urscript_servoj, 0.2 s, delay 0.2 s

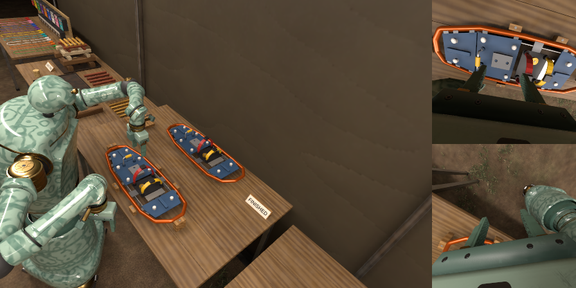R joints 101 89 -69 134 -124 129 97, 358 -372 952, 0 0 -100, -99 13 0, 66. L joints 119 14 -84 98 146 -120 -20, 460 7 995, 0 1 -100, 55 -84 -1, 70. Torso joints 204. Base. Camera 572 -970 1829, 19 76 -62, 98 -15 12
servoj([1.7702, 1.5532, -1.2028, 2.3358, -2.1673, 2.2549, 1.6976]) # right
rq_move(102) # right
servoj([2.0750, 0.2395, -1.4711, 1.7046, 2.5508, -2.0987, -0.3536]) # left
rq_move(93) # left
set_torso([0.204])
set_base([0.000, 0.000, 0.0000])

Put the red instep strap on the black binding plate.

servoj([1.7733, 1.5527, -1.1998, 2.3370, -2.1689, 2.2617, 1.6954]) # right
servoj([2.1154, 0.5522, -1.4459, 1.9928, 2.6544, -2.1370, -0.3423]) # left
set_torso([0.203])
set_base([0.000, 0.000, -0.0004])
